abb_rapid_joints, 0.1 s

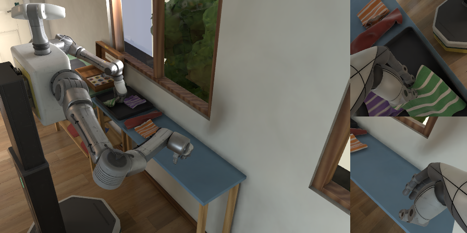R joints -20 75 -3 122 78 -40 7, 437 -454 142, -8 25 -97, 95 31 0, 30, tips 15 27 134, 26 74 136, 7 74 135, -11 43 71. L joints 48 62 -73 108 74 -60 -35, 536 311 58, 0 42 -91, 0 91 42, 1, tips 16 -34 135, 25 -51 135, 8 -52 136, -12 -47 60. Torso joints 811. Base. Camera -286 -1313 1137, 52 64 -56, 79 -62 3
T_ROB_R: MoveAbsJ [-19.6,75.4,-2.7,121.6,78.2,-40.2,6.9], vmax, fine, tool0;
T_ROB_R: g_MoveTo 30.2;
T_ROB_R: Set_thumb [14.7,27.4,134.4];
T_ROB_R: Set_index [26.0,73.9,135.8];
T_ROB_R: Set_middle [7.1,73.8,135.2];
T_ROB_R: Set_ring [-10.6,43.1,71.1];
T_ROB_L: MoveAbsJ [47.9,62.4,-73.4,108.1,74.4,-60.1,-34.9], vmax, fine, tool0;
T_ROB_L: g_MoveTo 0.8;
T_ROB_L: Set_thumb [15.8,-34.3,134.7];
T_ROB_L: Set_index [25.2,-50.7,134.6];
T_ROB_L: Set_middle [7.9,-51.9,135.6];
T_ROB_L: Set_ring [-11.5,-46.9,60.1];
Set_torso [811.4];
Set_base [0.0,0.0,0.0];

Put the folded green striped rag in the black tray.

T_ROB_R: g_MoveTo 30.1;
T_ROB_R: Set_thumb [15.2,27.5,134.4];
T_ROB_R: Set_middle [6.4,74.4,135.9];
T_ROB_R: Set_ring [-10.6,43.1,71.2];
T_ROB_L: MoveAbsJ [47.9,60.6,-74.1,108.0,71.9,-60.7,-32.6], vmax, fine, tool0;
T_ROB_L: g_MoveTo 0.0;
T_ROB_L: Set_thumb [16.8,-46.9,131.3];
T_ROB_L: Set_index [23.5,-45.7,132.6];
T_ROB_L: Set_middle [6.1,-45.8,132.0];
T_ROB_L: Set_ring [-11.6,-47.0,60.2];
